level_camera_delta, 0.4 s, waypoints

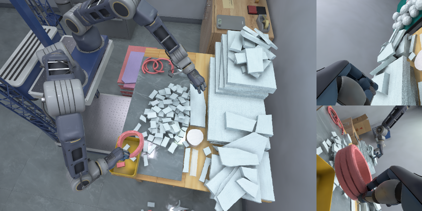R -157 805 193, 53 84 13, 54 -45 71, 0, tips 11 33 106, 15 45 106, 5 37 55, -9 35 48. L 192 757 500, 38 89 -24, -46 41 79, 0, tips 18 -37 68, 15 -40 104, 5 -37 62, -8 -34 55. Camera 972, -2 87 49, 100 2 0

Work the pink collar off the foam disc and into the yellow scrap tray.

R462504487502500501500t503514497i501488496m500500499r500500500 L500500500500501500500t500500500i499499501m500500500r500500500
